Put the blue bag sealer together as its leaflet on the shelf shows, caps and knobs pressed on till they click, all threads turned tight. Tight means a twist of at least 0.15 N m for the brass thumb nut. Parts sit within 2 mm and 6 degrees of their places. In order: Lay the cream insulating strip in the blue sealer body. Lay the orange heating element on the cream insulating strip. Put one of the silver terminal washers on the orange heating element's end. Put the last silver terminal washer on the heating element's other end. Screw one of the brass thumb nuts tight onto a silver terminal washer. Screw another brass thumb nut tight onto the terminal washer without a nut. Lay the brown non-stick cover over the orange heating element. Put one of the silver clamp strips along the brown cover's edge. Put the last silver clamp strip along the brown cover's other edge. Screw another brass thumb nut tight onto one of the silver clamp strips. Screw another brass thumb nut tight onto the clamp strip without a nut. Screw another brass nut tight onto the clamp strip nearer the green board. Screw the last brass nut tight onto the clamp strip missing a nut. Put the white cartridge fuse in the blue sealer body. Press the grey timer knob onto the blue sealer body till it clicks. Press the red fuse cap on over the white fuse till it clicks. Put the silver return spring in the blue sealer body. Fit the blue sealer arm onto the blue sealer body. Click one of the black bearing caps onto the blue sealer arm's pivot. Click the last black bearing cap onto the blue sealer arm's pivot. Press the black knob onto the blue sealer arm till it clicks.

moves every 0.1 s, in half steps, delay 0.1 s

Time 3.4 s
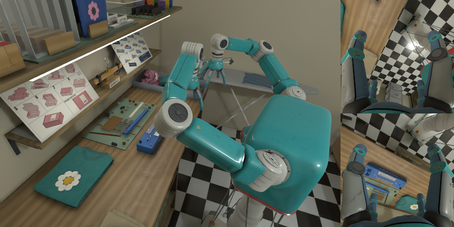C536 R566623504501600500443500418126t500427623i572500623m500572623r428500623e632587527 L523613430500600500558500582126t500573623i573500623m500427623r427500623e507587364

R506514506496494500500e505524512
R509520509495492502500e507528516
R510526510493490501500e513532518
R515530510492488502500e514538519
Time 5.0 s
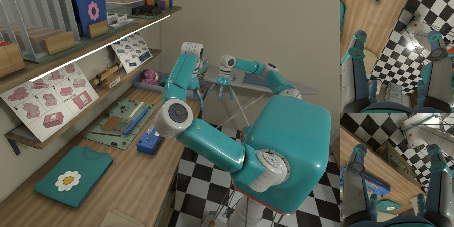C536 R586657518493598480476479405126t500427623i572500623m500572623r428500623e659623539 L523613430500600500558500582126t500573623i573500623m500427623r427500623e507587364

R556538519504486505500e562530491
R557534518505486503500e561522488
R556530515508486502500e558514486
R555528512511486501500e554508484
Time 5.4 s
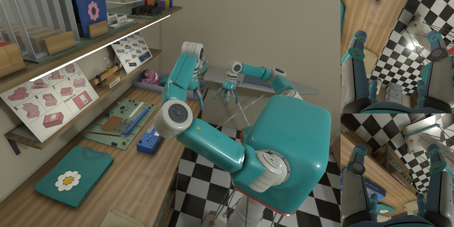C536 R598666523491598482487481403126t500427623i572500623m500572623r428500623e673630537 L523613430500600500558500581126t500573623i573500623m500427623r427500623e507587364

R556524510510486499500e553506483
R552520508510486499500e548500483
R549518507511486497500e541496484
R544514506511486497500e541492484
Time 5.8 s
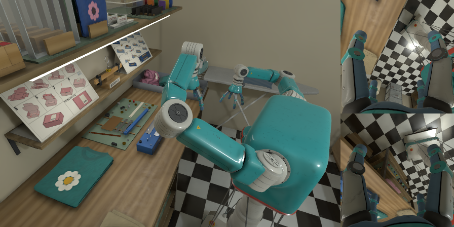C536 R609672526493599489498488401126t500427623i572500623m500572623r428500623e685631534 L523613430500600500558500582126t500573623i573500623m500427623r427500623e507588364

R541510504509486496500e531490485
R537508500507486495500e527492488
R532506500507488495500e526486489
R528506499506490497500e519492490
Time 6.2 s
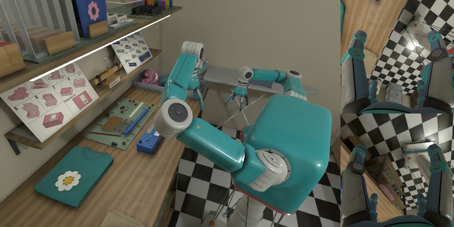C536 R618675527496600495509495400126t500427623i572500623m500572623r428500623e693629530 L524613430500600500558500582126t500573623i573500623m500427623r427500623e507587364

R522502501506490497500
R519502499504492497500
R513500498504494497500
R507498499
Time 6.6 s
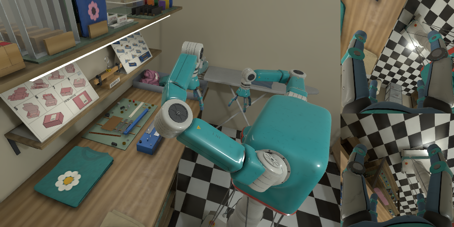C536 R623676527499600499516499401126t500427623i572500623m500572623r428500623e697626528 L524613430500600500558500582126t500573623i573500623m500427623r427500623e507587364

R504498500501498498500
R503498499
hold
hold
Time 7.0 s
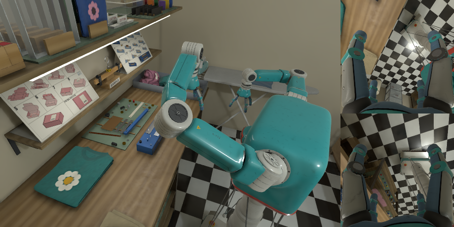C536 R624676527500600500518500402126t500427623i572500623m500572623r428500623e697626528 L524613430500600500558500582126t500573623i573500623m500427623r427500623e507587364

hold
hold
R501496498
hold
R503496499
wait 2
R511508501t500504500i496500500m500496500r504500500
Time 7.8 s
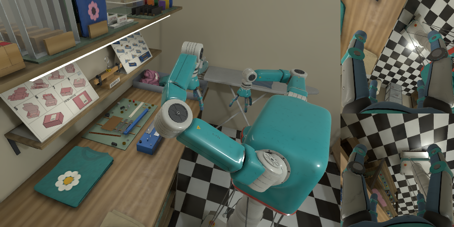C536 R625676527500600500518500402126t500427623i572500623m500572623r428500623e697625528 L524613430500600500558500582126t500573623i573500623m500427623r427500623e507587364

R521518503t500512500i488500500m500488500r512500500
R529524502
R529526502t500510499i490500499m500490499r510500499
R521520503t500507499i490500499m500490499r510500499
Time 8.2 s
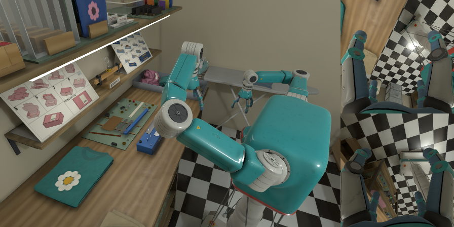C536 R628680527500600500518500402112t500437624i562500624m500562624r438500624e701626526 L524613430500600500558500582126t500573623i573500623m500427623r427500623e507587364

R514512503t500506500i489500500m500489500r511500500
R508506502t500505500i488500500m500488500r512500500
Rt500505500i488500500m500488500r513500500
Rt500507500i488500500m500488500r512500500
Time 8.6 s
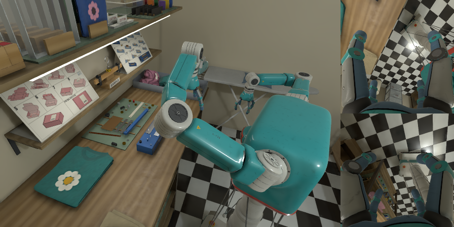C536 R631683528500600500518500402092t500445623i551500623m500551623r449500623e704628524 L523613430500600500558500582126t500573623i573500623m500427623r427500623e507587364

Rt500508500i488500500m500488500r512500500
Rt500509500i488500500m500488500r512500500
Rt500509500i489500500m500489500r511500500
Rt500512500i495500500m500495500r505500500
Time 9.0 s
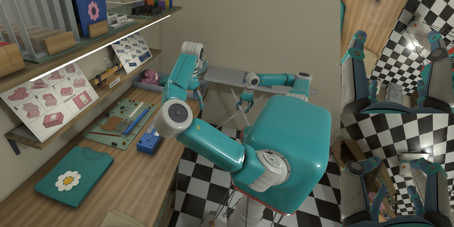C536 R631683528500600500518500402069t500454623i537500623m500537623r463500623e704628524 L524613430500600500558500582126t500573623i573500623m500427623r427500623e507587364

Rt500512500i496500500m500496500r504500500
Rt500505500i495500499m500495499r505500499 B500500502
Rt500515495i474500490m500474490r525500490 B501500507
Rt500503500i498500500m500498500r502500500 B501500513
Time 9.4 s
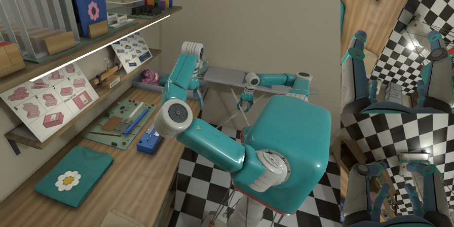C536 R631683528500600500518500402051t500466623i531500623m500531623r470500623e704628524 L524613430500600500558500582126t500573623i573500623m500427623r427500623e507587364

R501498498t500515495i483500493m500483493r517500493 B501500520
Rt500497502i512500504m500512504r488500504 B502501525
B502502529
R498498499t500493503 L498500499 B503503533
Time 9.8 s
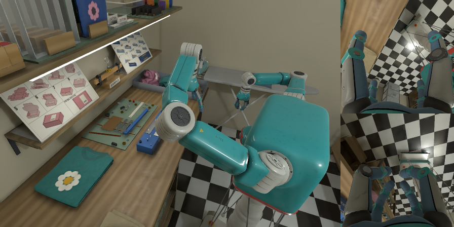C536 R625683529500600500523500403025t500478620i516500619m500516619r484500619e697628529 L522613426500600500554500584126t500573623i573500623m500427623r427500623e508587359

R497498501 B503503538
L498498499 B504504543
B504505546
B504507549
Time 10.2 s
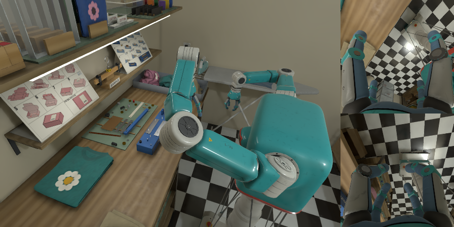C536 R609683530500600500534500406044t500471623i528500623m500528623r472500623e681628538 L519613415500600500543500590126t500573623i573500623m500427623r427500623e513587348

R498498499 B504508552
B505510556
B505511558
B505513560
